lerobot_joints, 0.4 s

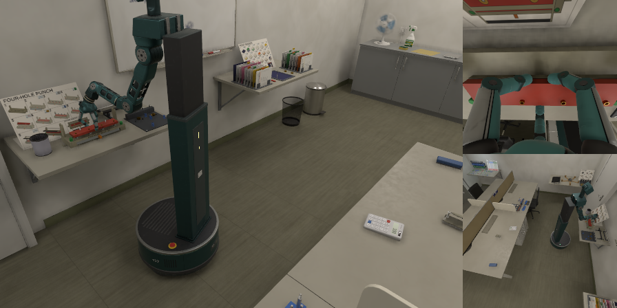R joints 6 23 84 29 -80 139, 551 12 57, -4 4 -100, -79 -62 1, 53, tips 0 -24 149, 21 12 150, -49 28 152. Torso joints 675. Base. Camera -908 1329 950, 32 -79 -52, -92 -39 2
{"j1.pos": 5.6, "j2.pos": 23.1, "j3.pos": 84.4, "j4.pos": 28.8, "j5.pos": -79.7, "j6.pos": 139.3, "grip.pos": 36, "thumb_x.pos": 0.0, "thumb_y.pos": -23.8, "thumb_z.pos": 149.2, "index_x.pos": 21.2, "index_y.pos": 12.3, "index_z.pos": 150.3, "middle_x.pos": -48.7, "middle_y.pos": 28.1, "middle_z.pos": 152.4, "t1.pos": 674.6, "forward.pos": 0.0, "left.pos": 0.0, "turn_left.pos": 0.0}

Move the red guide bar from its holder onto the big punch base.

{"j1.pos": 5.7, "j2.pos": 22.9, "j3.pos": 84.6, "j4.pos": 28.9, "j5.pos": -79.9, "j6.pos": 139.4, "grip.pos": 35, "thumb_x.pos": 0.0, "thumb_y.pos": -24.8, "thumb_z.pos": 149.3, "index_x.pos": 21.7, "index_y.pos": 12.8, "index_z.pos": 150.8, "middle_x.pos": -49.4, "middle_y.pos": 28.2, "middle_z.pos": 152.9, "t1.pos": 674.8, "forward.pos": 0.0, "left.pos": 0.0, "turn_left.pos": 0.0}
